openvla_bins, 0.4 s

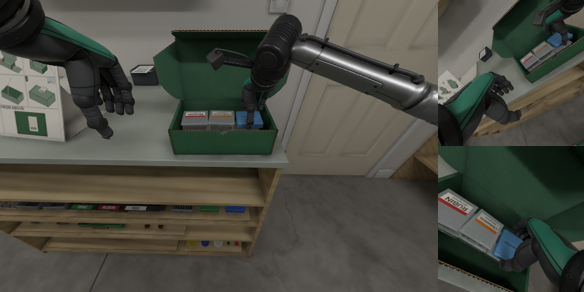R 81 -81 469, 0 77 64, 1 -64 77, 66, tips 16 6 125, 21 86 125, 4 87 125, -12 87 121, -28 83 109. L -164 -46 263, 0 76 65, 1 65 -76, 51, tips 15 -14 125, 21 -80 126, 4 -80 125, -12 -81 122, -27 -83 109. Base. Head 0 24. Camera 1175, 0 -76 -65

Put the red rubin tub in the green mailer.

128 136 135 128 128 128 135 127 125 128 128 129 128 128 128 128 128 128 128 128 128 128 128 128 128 128 128 128 137 128 128 128 128 128 128 128 128 128 128 128 128 128 128 128 128 128 128 128 128
